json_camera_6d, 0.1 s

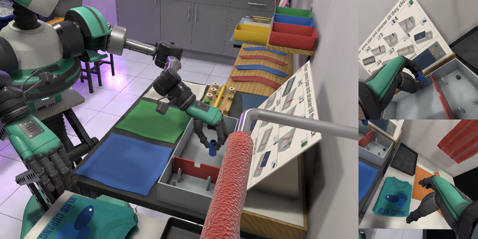R -283 114 634, -6 82 57, 84 35 -42, 96, tips 15 -12 123, 21 106 124, 4 106 125, -13 107 122, -28 104 102. L 96 72 821, 19 85 48, -93 0 37, 14, tips 15 -33 124, 24 -62 126, 6 -61 125, -10 -43 56, -22 -42 51. Base. Camera 664, 4 -82 -57
{"right": {"position": [-0.283, 0.114, 0.634], "rotation": [0.547, -0.448, 0.707, 0.835, 0.349, -0.425], "gripper": 0.096, "thumb": [0.015, -0.012, 0.123], "index": [0.021, 0.106, 0.124], "middle": [0.004, 0.106, 0.125], "ring": [-0.013, 0.107, 0.122], "little": [-0.028, 0.104, 0.102]}, "left": {"position": [0.096, 0.072, 0.821], "rotation": [-0.319, 0.520, -0.793, -0.928, 0.001, 0.373], "gripper": 0.014, "thumb": [0.015, -0.033, 0.124], "index": [0.024, -0.062, 0.126], "middle": [0.006, -0.061, 0.125], "ring": [-0.010, -0.043, 0.056], "little": [-0.022, -0.042, 0.051]}, "base": [0.000, 0.000, 0.000]}

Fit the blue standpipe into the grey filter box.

{"right": {"position": [-0.283, 0.114, 0.634], "rotation": [0.547, -0.449, 0.707, 0.836, 0.349, -0.424], "gripper": 0.096, "thumb": [0.015, -0.012, 0.123], "index": [0.021, 0.106, 0.124], "middle": [0.004, 0.106, 0.125], "ring": [-0.013, 0.107, 0.122], "little": [-0.028, 0.104, 0.102]}, "left": {"position": [0.084, 0.100, 0.778], "rotation": [-0.319, 0.518, -0.794, -0.927, 0.005, 0.376], "gripper": 0.000, "thumb": [0.018, -0.053, 0.117], "index": [0.022, -0.051, 0.122], "middle": [0.006, -0.053, 0.121], "ring": [-0.010, -0.043, 0.056], "little": [-0.021, -0.042, 0.051]}, "base": [0.000, 0.000, 0.000]}
